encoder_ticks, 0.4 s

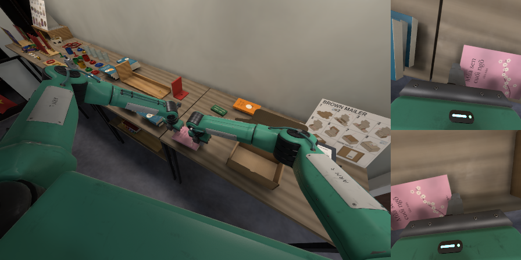R joints 69 -4 -99 68 -117 82 -87, 577 119 39, 15 -13 -98, -25 -96 9, 0. L joints 88 43 -124 93 72 -51 46, 622 298 41, 20 5 -98, -23 -97 -10, 0. Torso joints 774. Base. Camera 130 25 710, 61 18 -77, 29 -96 0
2836,1997,922,2826,713,2977,1057,0,3050,2535,636,3106,2864,1468,2577,0,774,0,0,2048

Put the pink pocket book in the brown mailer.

2880,2008,950,2875,743,3020,1072,0,3114,2556,640,3157,2902,1428,2568,0,772,0,0,2048
